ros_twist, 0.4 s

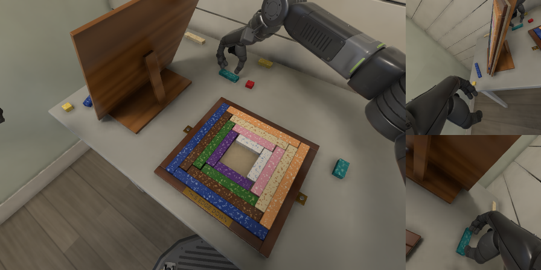R 676 -17 841, 0 0 -100, 58 82 0, 34, tips 15 23 124, 24 71 125, 6 72 125, -10 40 66, -22 39 59. L 305 413 974, 0 0 -100, -100 0 0, 34, tips 15 -23 124, 24 -71 125, 6 -72 125, -10 -40 66, -22 -39 60. Base. Head 6 47. Camera 158 11 1239, 54 7 -84, 10 -99 -2

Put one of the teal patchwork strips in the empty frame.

right_twist: {linear: {x: -0.001, y: 0.001, z: 0.000}, angular: {x: 0.00, y: 0.00, z: 0.00}}
right_gripper: {position: 0.052}
right_thumb: {thumb_x: 0.002, thumb_y: -0.030, thumb_z: 0.000}
right_index: {index_x: 0.000, index_y: 0.027, index_z: 0.000}
right_middle: {middle_x: 0.000, middle_y: 0.027, middle_z: 0.000}
right_ring: {ring_x: 0.000, ring_y: 0.000, ring_z: 0.000}
right_little: {little_x: 0.000, little_y: 0.000, little_z: 0.000}
left_twist: {linear: {x: 0.000, y: 0.000, z: 0.000}, angular: {x: 0.00, y: 0.00, z: 0.00}}
left_gripper: {position: 0.034}
left_thumb: {thumb_x: 0.000, thumb_y: 0.000, thumb_z: 0.000}
left_index: {index_x: 0.000, index_y: 0.000, index_z: 0.000}
left_middle: {middle_x: 0.000, middle_y: 0.000, middle_z: 0.000}
left_ring: {ring_x: 0.000, ring_y: 0.000, ring_z: 0.000}
left_little: {little_x: 0.000, little_y: 0.000, little_z: 0.000}
cmd_vel: {linear: {x: 0.000, y: 0.000}, angular: {z: 0.000}}
head: {pan: 0.00, tilt: 0.00}
